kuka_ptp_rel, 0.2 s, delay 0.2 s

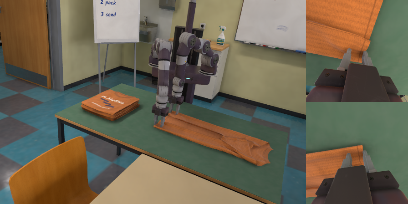R joints -15 63 9 77 0 31 31, 514 -63 24, -1 0 -100, -28 -96 0, 36. L joints -36 50 11 120 0 -2 20, 310 7 28, 1 -1 -100, -27 -96 0, 36. Torso joints 693. Base. Camera 1962 118 820, -90 -15 -41, -20 97 10

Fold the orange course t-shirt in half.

R: PTP_REL {A1 0.01, A2 0.16, A3 0.03, A4 -0.12, A5 -0.01, A6 -0.08, A7 0.00}
L: PTP_REL {A1 -0.04, A2 0.38, A3 0.14, A4 -0.28, A5 0.02, A6 -0.24, A7 0.02}
